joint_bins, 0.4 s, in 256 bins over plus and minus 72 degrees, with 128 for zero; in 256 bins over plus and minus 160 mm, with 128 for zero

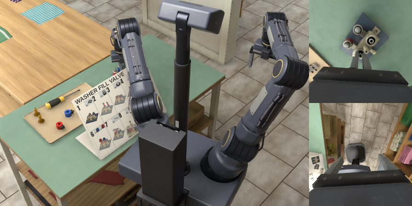R joints -14 14 11 86 -21 89 27, 418 -152 364, 0 0 -100, 0 -100 0, 110. L joints 32 41 -21 71 -1 55 -7, 429 581 69, 0 0 -100, 63 -78 0, 11. Torso joints 585. Base. Camera -909 -441 1383, 62 39 -68, 51 -86 -2

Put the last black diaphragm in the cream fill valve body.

128 128 128 128 128 128 128 255 132 128 135 128 123 127 103 0 128 128 128 128
